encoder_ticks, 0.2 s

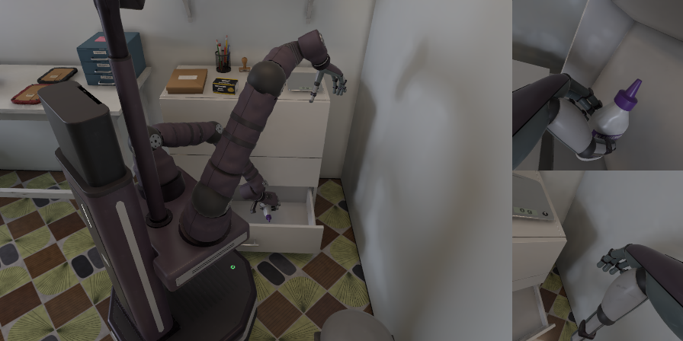R joints -23 28 3 84 -49 51 52, 696 -80 928, 0 0 -100, 99 -10 0, 114, tips 15 -24 137, 21 109 141, 4 109 141, -13 110 136, -28 111 118. L joints 19 100 17 68 7 -31 -94, 631 132 203, 29 32 -90, -74 67 0, 36, tips 15 -5 141, 21 -56 141, 4 -55 141, -13 -53 137, -27 -51 121. Torso joints 288. Camera -332 -806 1517, 53 58 -62, 74 -68 0
1781,2370,2084,3007,1491,2624,2636,114,15,-24,137,21,109,141,4,109,141,-13,110,136,-28,111,118,2263,3185,2240,2819,2127,1697,974,36,15,-5,141,21,-56,141,4,-55,141,-13,-53,137,-27,-51,121,288

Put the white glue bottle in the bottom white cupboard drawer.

1781,2370,2084,3008,1491,2624,2636,114,15,-24,137,21,109,141,4,109,141,-13,110,136,-28,111,118,2293,3242,2241,2749,2027,1740,997,21,11,-22,138,20,-44,137,4,-48,138,-13,-50,135,-27,-51,121,288
